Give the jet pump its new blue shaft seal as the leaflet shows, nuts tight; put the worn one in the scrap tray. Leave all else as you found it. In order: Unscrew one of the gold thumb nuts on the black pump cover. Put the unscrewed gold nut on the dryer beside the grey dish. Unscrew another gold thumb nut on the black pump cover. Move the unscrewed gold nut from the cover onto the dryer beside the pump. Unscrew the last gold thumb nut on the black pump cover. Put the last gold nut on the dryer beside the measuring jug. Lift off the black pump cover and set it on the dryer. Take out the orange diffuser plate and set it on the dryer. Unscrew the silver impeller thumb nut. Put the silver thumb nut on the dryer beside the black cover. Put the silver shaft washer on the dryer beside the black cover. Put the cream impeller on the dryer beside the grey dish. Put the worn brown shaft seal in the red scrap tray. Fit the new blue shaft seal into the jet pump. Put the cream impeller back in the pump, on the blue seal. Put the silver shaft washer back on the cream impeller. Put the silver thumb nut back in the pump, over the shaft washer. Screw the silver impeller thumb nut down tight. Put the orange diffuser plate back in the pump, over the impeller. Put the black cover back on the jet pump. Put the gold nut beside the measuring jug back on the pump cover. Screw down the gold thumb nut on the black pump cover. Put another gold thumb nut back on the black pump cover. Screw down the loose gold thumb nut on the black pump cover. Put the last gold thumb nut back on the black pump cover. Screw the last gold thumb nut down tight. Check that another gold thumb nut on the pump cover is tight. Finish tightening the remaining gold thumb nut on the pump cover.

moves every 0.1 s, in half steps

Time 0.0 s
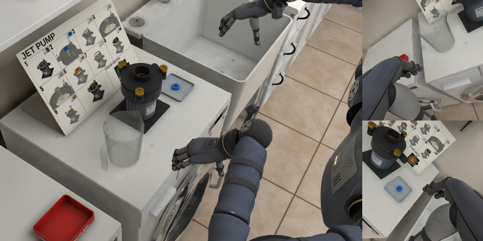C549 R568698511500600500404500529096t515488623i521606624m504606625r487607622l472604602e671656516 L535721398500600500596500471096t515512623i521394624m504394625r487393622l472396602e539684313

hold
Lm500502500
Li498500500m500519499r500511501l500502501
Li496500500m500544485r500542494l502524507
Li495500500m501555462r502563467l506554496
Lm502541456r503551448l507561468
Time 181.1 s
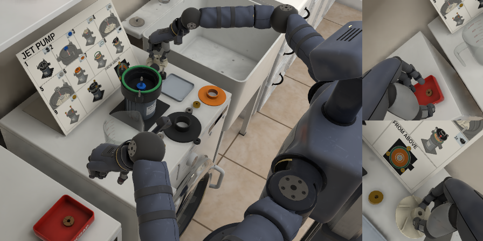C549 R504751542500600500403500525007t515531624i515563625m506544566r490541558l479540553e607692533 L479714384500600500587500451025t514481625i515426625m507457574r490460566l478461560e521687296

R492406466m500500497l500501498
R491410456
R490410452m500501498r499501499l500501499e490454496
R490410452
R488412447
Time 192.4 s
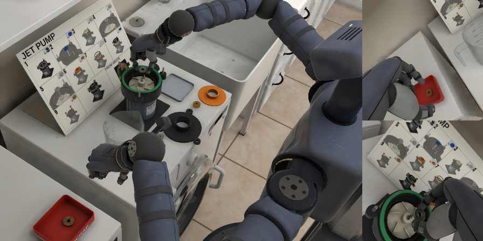C549 R492719487500600500406500534011t515528624i515561626m507545563r490543555l478542551e585672521 L479714384500600500587500451025t514481625i515426625m507457574r490460566l478461560e521687296

R497500500
R500500500
hold
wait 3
R500510500
R500520500
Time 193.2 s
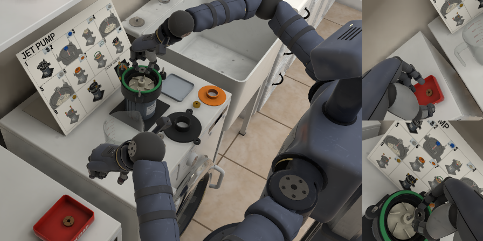C549 R492719487500600500406500534011t515528624i515561626m507545563r490543555l478542551e585673521 L479714384500600500587500451025t514481625i515426625m507457574r490460566l478461560e521687296

R500524500
R500520500
R500514500
R500508500
hold
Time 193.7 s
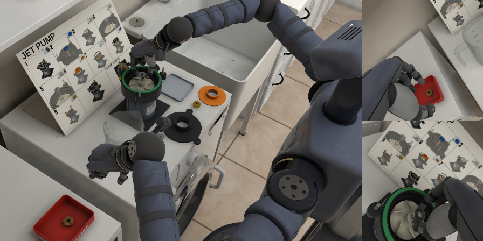C549 R492724487500600500406500534011t515528624i515561626m507545563r490543555l478542551e584675521 L479714384500600500587500451025t514481625i515426625m507457574r490460566l478461560e521687296

hold
hold
R500504500
R500510500
R500516500
R500518500
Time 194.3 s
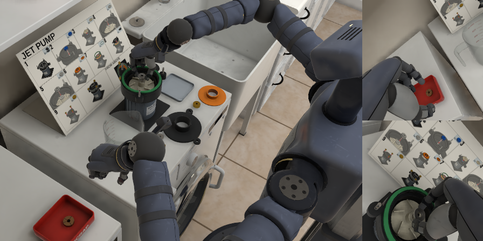C549 R491726487500600500406500534011t515528624i515561626m507545563r490543555l478542551e584676521 L479714384500600500587500451025t514481625i515426625m507457574r490460566l478461560e521687296

R500522500
R500522500
R500514500
hold
hold
hold
